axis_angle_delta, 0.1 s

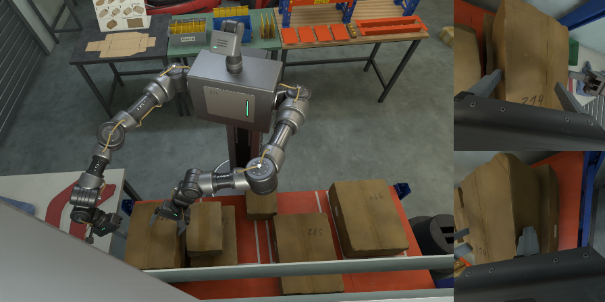R 711 -278 221, 7 57 -82, 45 -75 -48, 0. L 636 -121 257, 52 -37 -77, 10 -87 49, 110. Base. Camera 852 270 1318, -50 -21 -84, -30 95 -6

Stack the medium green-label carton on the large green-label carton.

right position: -0.1 0.9 0.2; rotation: 0.72 0.29 0.63 0.5
left position: 0.1 -1.0 0.2; rotation: -0.91 -0.21 -0.35 0.7
base: 0.0 0.0 0.0
